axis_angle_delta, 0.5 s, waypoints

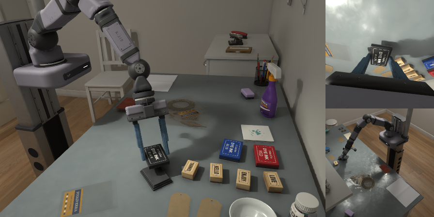R 574 -206 59, 24 -35 -90, 83 56 0, 67. Camera 801 -756 530, -29 84 -46, 95 30 -6

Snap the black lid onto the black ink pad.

position: 0.9 -4.6 -0.8; rotation: -0.03 0.00 1.00 12.0; gripper: 5.3
